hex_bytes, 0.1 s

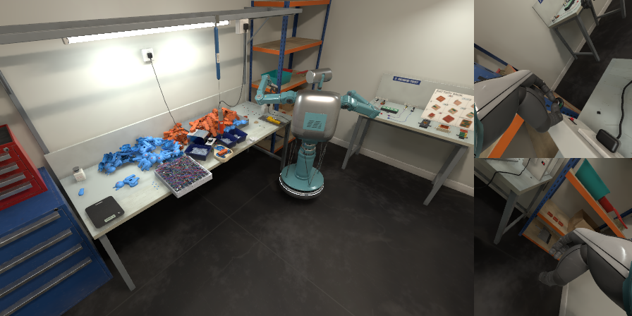R 1031 993 2223, 0 100 0, -63 0 77, 45, tips 15 17 125, 21 77 126, 4 76 125. L 402 906 2445, 2 100 4, -91 3 -41, 1, tips 18 -34 106, 19 -56 108, 6 -44 64. Base. Camera 1110, 0 59 81, 100 1 0

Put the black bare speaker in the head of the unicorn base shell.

8008008008008008008958008008008008008008008008008F27538497FE7FB831FF5800800800800800800800800800800800800
